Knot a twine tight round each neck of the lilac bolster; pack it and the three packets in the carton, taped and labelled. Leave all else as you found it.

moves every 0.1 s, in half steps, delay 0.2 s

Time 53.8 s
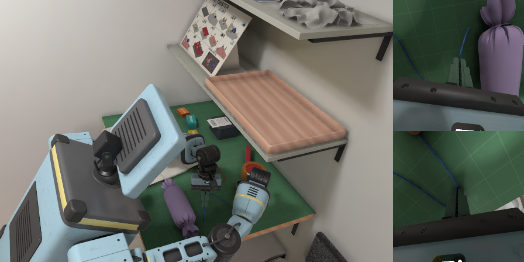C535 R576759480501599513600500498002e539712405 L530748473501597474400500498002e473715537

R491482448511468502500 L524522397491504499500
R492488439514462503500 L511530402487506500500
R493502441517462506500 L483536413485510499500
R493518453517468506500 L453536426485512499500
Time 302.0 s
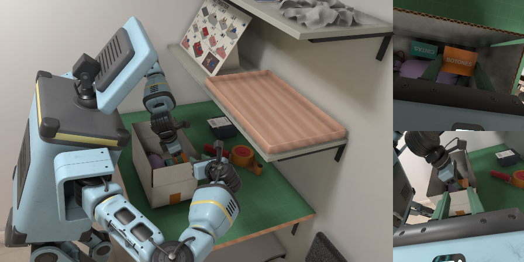C535 R516686474462537585591500541035e503672359 L503725511534593513535500406062e462645572

L499556503e510532492
L501544502e507528495
L500534500
L500522500500500500515
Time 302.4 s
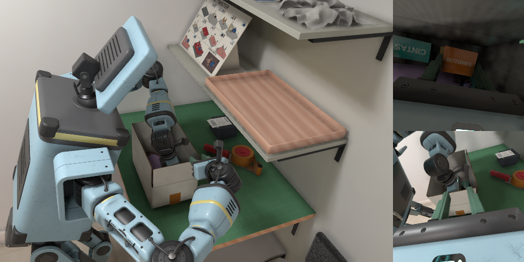C535 R516686474462537585591500541035e503671359 L503744511533593512535500406062e466656570

L500512500
hold
hold
hold
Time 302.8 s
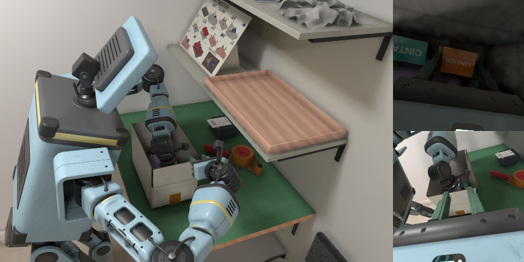C535 R516686474462537585591501541035e503671359 L503749511533593512535500406077e467661570

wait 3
R502500495 L500482500
R504500492 L500458500
R502500493 L500424500
L500398500e480432510
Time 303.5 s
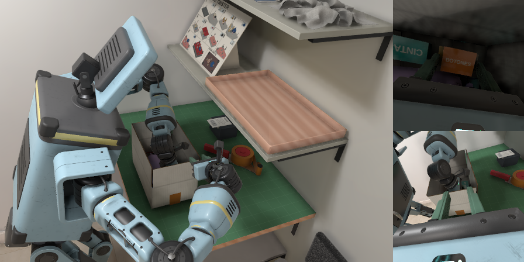C535 R517686474462537585591500541035e503671359 L503746511534593512535500406077e467660570

L500380500e473418508
L500374500
L500372500
L498380505499502498460
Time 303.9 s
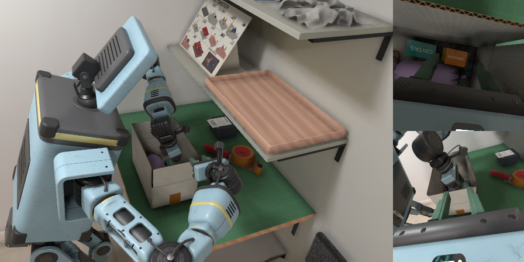C535 R517686473462537585591501541035e502672358 L503723511534593512535500406077e462646572

L489402534496516489460
L478432568493532481461e408482598
L472460585489540476500e382502618
L470478586488542474500e368530621
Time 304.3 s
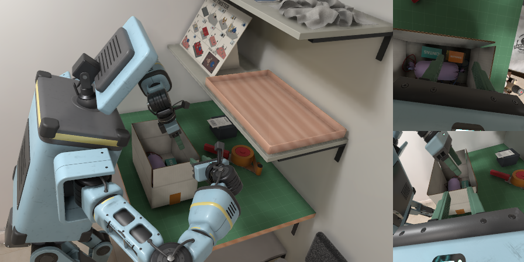C535 R517686473462537585591500541035e502672358 L501699515539592507527496404053e453634579

R500500504 L469486584488542474500e358558612
R498498511 L471486583488542474500
R495498521503502501500 L473486583488542474500
R491498533 L475488577489538476500
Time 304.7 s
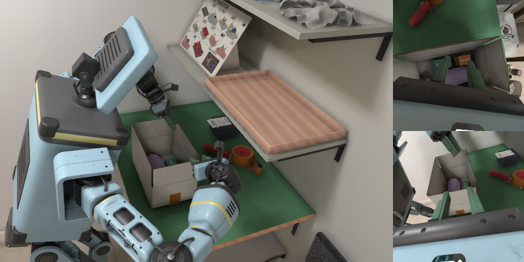C535 R517686474462537585591500541035e503671358 L494694534555582484493485401036e424640604

R489496540503504501500 L477488570490534480500
R489494545504504500500 L479488565491532482500
R491494544504504500500 L481490565492532479500
R489496547504504500500 L479490565492532479500
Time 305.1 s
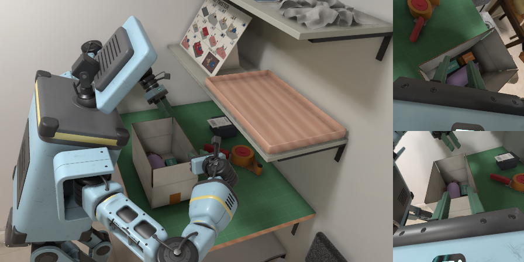C535 R514685481464535586592501539035e506672362 L489691551560570462464481409036e394656615

R488496547504504500500 L479488565492532479500
R488496543 L478488568492534479500
R493496533503502501500 L476488573492536477500
R496498523 L475488577489540476500
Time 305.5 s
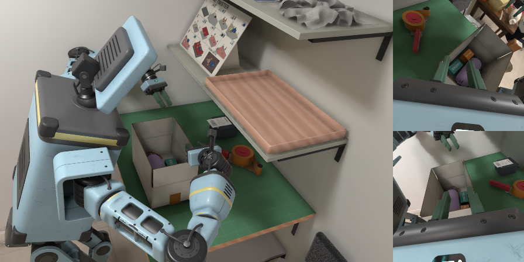C535 R512684491466532588593500536035e511672368 L484689565559558443441483421036e378665615

R497500516503502501500 L473486583488544474500e509516501
Re503492503 L470482592487548471500e529518504
L469484590487546471500
L476486567492534477500
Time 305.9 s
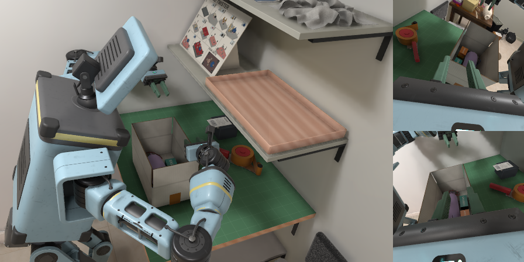C535 R511684496466531589594500535035e513673372 L478686583547542422417490445036e375668614

L486494537495522487500
L496496512
L501500502
hold
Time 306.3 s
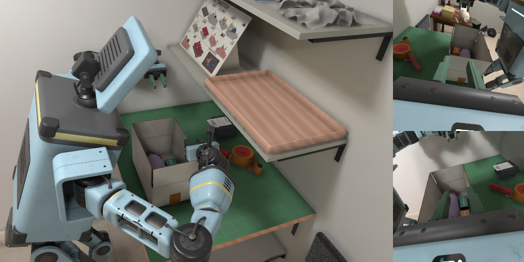C535 R511683496467530589594500535035e513671372 L473684596534530411407500464036e382670615

hold
B498499500
B489495500
B475488499
B462481499
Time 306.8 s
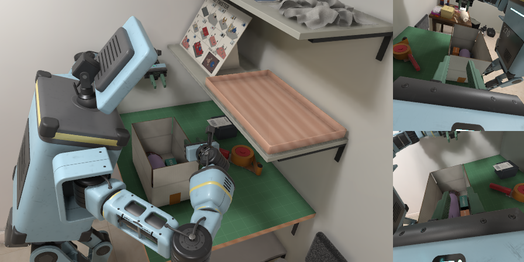C535 R511684496467531589594500535035e513671371 L473684596534531411406500465036e383671615

B454477498
B451477498
B454478499
B462482499
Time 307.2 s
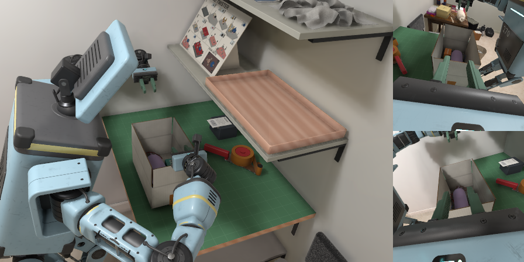C535 R498683480467530589594500535035e502671359 L461683580533531411406500465036e373671603

R501500504 B475488499
B489495499
hold
hold
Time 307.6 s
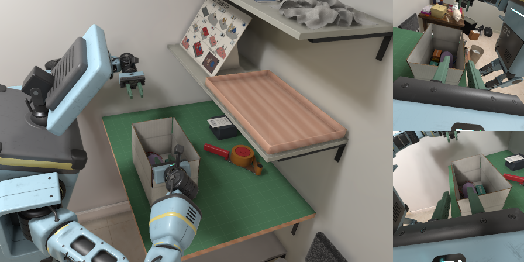C535 R487683467467530590594499534035e490671344 L450683567533531411406501465036e361671589

hold
hold
hold
hold
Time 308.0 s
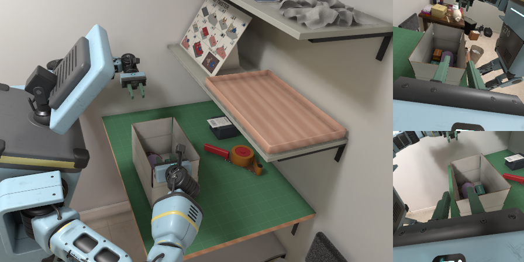C535 R488683469467530589594500534035e490671344 L451684569533531411406500465036e361671589

hold
L500500500
hold
L500500500
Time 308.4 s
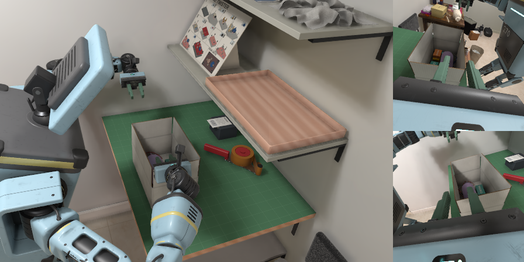C535 R488683468467530589594500534035e489671344 L451684569533531411406500465036e361671589

R501512502e503528501 L503512501e503520501
R503532501499500503500e506564504 L503532501499500503500e505548502
R503548501e508586505 L502548499e503568503
R500550500e507592506 L500550500e501572504
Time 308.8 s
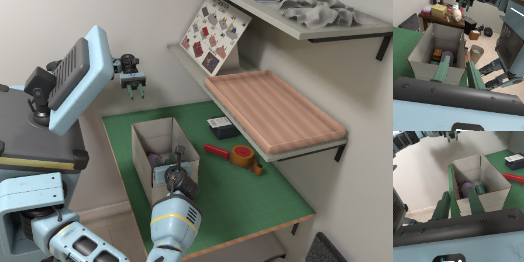C535 R488685468467530589594500534035e490674344 L451686569533531411406500465036e361672589

R498548501e504588505 L498548501e501568502
R498538501e504572505 L498538501e501556502
R500534500e504564505 L500534500e501550502
R500534500e504566505 L500532500e503552501
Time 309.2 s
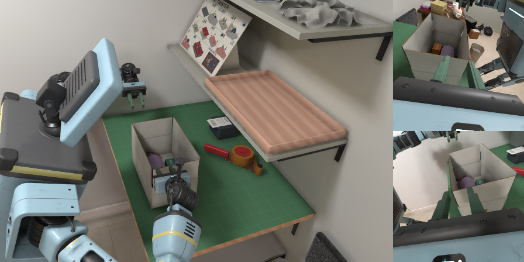C535 R488696468467530589594501534035e491693345 L451697569533531411406499465036e362687589

R500534500e503572508 L499532498e503556501
R498526501e504570511 L499526498501500497500e504558500
R498512501501500497500e505556513 Le506548500
Re501530508
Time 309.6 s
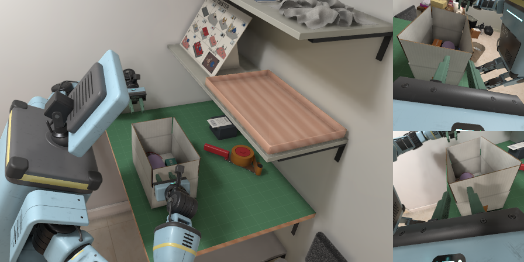C535 R488704468467530589594501534035e492708347 L451704568533531411406499465036e362699590

hold
hold
hold
R492506503 L491504488
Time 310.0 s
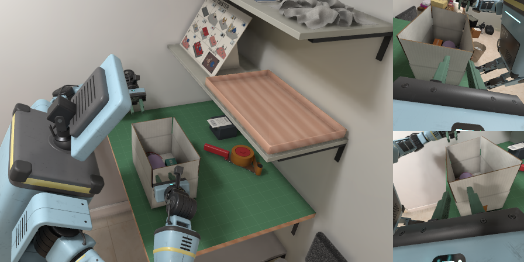C535 R488704468467530590594499534035e492715348 L451705568533531411406500465036e363704590

R482510509498496501500 L481510473500498500500
R466516519498492501500 L469516450500494500500
R455522529500492500500 L462522431500492500500
R454522549500494500500 L482524422501494502500
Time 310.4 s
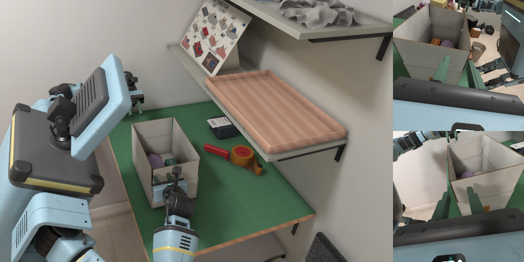C535 R485706470465531589593500536035e492716349 L448706564534531411407500464036e359702589

R460522564 L508522423
R471524566 L523524434
R478528555 L522528445
R480536544 L517538453
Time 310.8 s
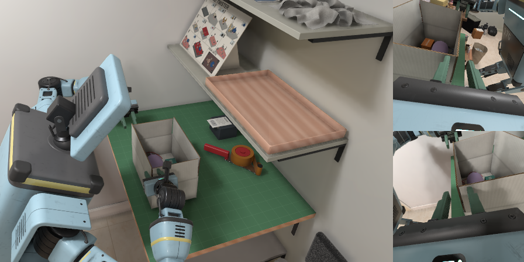C535 R476711481462531587592500540035e496719359 L446711548537531413408500461036e349692587

R482546537 L515548460
R488556526 L510554475500500500500
R494558513498500501477 L507554489498500501477
R500550504496500506500 L503548497498498507500
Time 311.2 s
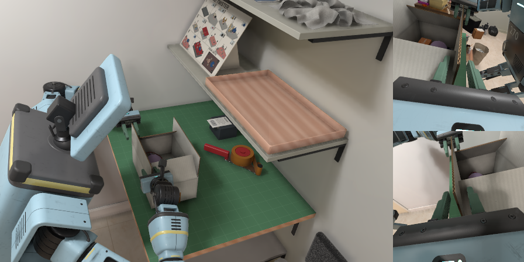C535 R472718490462530588592500540035e498724368 L450719539537531413408500461036e352698588

R501536502490502514500 L502534499495496517500
R502518499484508532500e502498499 L501518502488494532500
R504506499477512547500e504492500 L501506504481490547500
R504502500473514555500 L503502503478486557500
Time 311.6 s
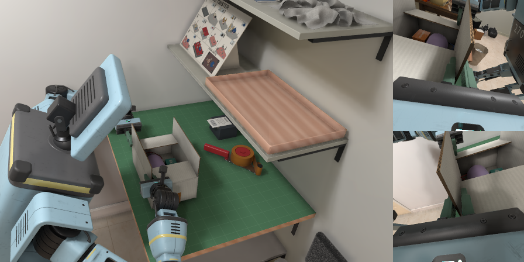C535 R471726491461531587592508538012e496729369 L451727537537531412409492459013e353702588

R503502501474512557500 L503502501479488559500
R504502500474510557500 L501502502479492559500
R507502502472506557500 L501502504477494560500
R510504503473502559500 L504504505475496560500
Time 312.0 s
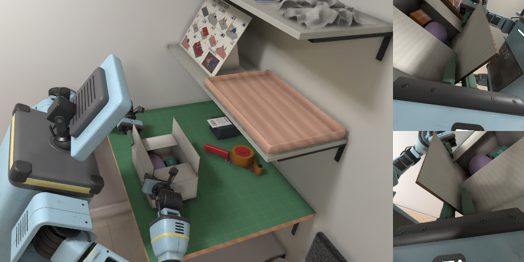C535 R471726491457530585583550525014e497728369 L452727538532530410425451456013e356705588

R510504503473502559500 L504504505475500560500
R510506503474500557500 L504506505477502558500
R510506503476500551500 L504504505479502553500
R509504501483500540500 L504504505483502540500
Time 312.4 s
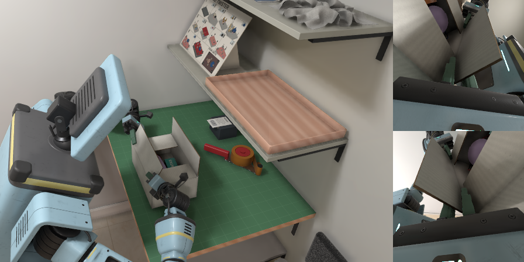C535 R473726492447525581555583510014e497729372 L453727538523526406455417466015e362710588

R507504502489500528500 L501502504489502528500
R504504500493500515500 L501502502493502515500
hold
hold
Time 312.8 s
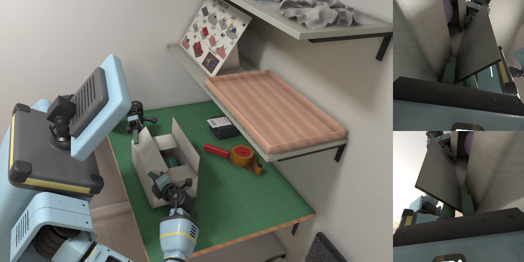C535 R474727492441520578533594501014e497731375 L454728539517521404477406475014e367714588

hold
L499500503499502492516
L499500503502504482500
L500500504505508468500
L502508516507508457500
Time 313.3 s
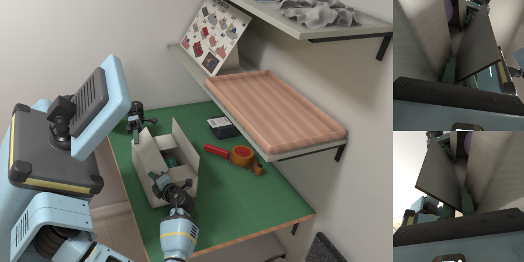C535 R474727492441520578532595500014e497731375 L454727539516520404476406476015e368714588

L493506551506504464500
L482502590504498477500e478478504
L475500612505496483500e476472505
Re500496496 L477496611508496482500
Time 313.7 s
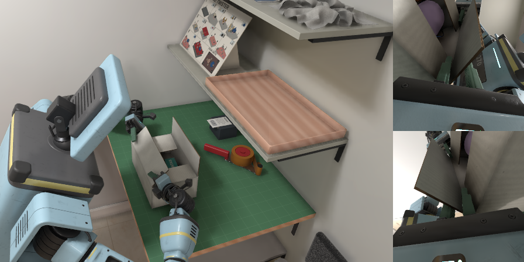C535 R474727492441520578532595500014e497731375 L453726542517520403451416474028e366714588

L500478587520498473500
L527452550533504462500
R504504499 L544444526542508459500
L551442517544508458500
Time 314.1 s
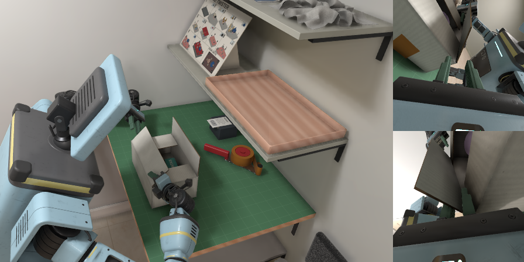C535 R474727492441520578532595500014e497730374 L449723563523523405439427468030e364710589

L552442515542508457500
L552442513542508459476
L560444508544508463500
L571450495543508467500
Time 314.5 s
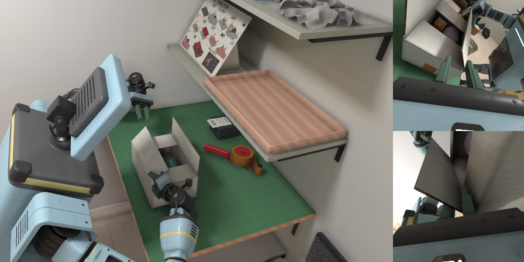C535 R474727492441520578532595500014e497730374 L459711567528544415419463455030e374708590

L580468475538506482500
L585486458533502498500
L586498449529498509500
L585502447526496512500
